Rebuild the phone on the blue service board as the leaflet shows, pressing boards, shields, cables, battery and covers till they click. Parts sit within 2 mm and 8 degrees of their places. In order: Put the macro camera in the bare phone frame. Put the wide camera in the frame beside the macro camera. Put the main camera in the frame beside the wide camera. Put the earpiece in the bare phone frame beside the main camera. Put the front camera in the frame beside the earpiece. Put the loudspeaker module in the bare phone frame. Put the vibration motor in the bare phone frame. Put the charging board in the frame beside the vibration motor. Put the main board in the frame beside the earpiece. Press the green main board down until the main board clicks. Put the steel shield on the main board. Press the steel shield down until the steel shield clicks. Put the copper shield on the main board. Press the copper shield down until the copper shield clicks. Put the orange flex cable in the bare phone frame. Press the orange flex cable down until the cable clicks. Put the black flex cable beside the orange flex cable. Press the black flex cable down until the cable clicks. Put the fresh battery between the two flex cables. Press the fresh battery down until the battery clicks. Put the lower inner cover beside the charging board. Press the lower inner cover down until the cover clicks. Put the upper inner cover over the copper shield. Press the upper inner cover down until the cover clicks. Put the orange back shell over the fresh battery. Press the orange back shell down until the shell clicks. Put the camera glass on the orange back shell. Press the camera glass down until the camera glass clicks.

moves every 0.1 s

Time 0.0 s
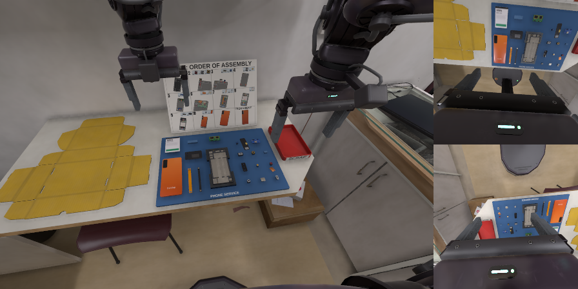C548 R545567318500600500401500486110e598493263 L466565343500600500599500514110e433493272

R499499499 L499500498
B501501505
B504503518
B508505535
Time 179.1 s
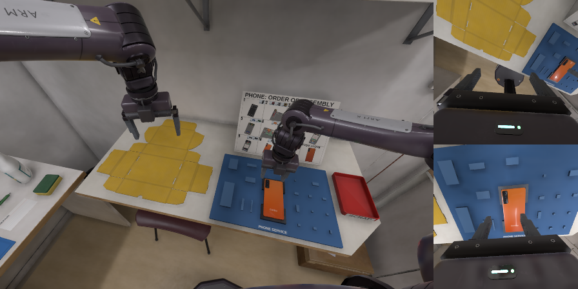C548 R552643340500600501598500480071e606554296 L456592344500600500599500514110e420503278

R499481493499500500540e501483500
R499491495499500500532e497492502
R499497497
hold
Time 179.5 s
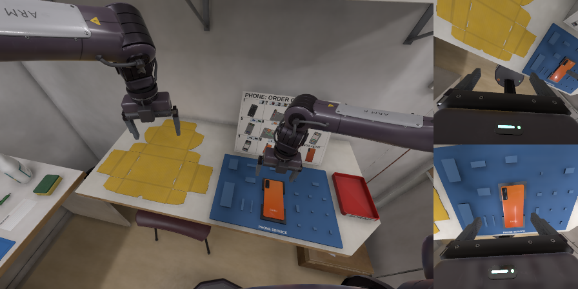C548 R552640339500600500598500479110e607549295 L456592344500600500599500514110e420503278

hold
hold
hold
hold
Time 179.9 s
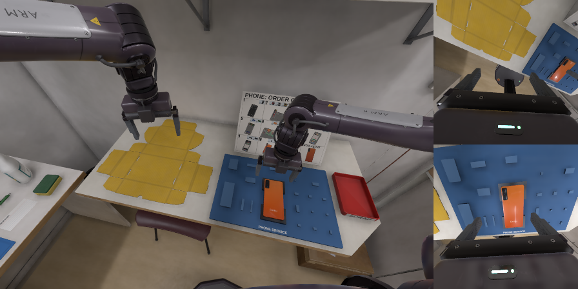C548 R552640339500600500598500479110e607549295 L456592344500600500599500514110e420503278

hold
hold
hold
hold
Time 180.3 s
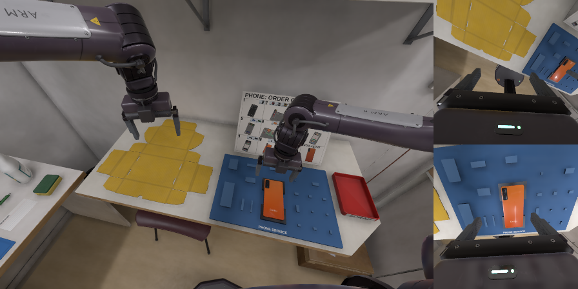C548 R552640339500600500598500479110e607549295 L456592344500600500599500514110e420503278

done
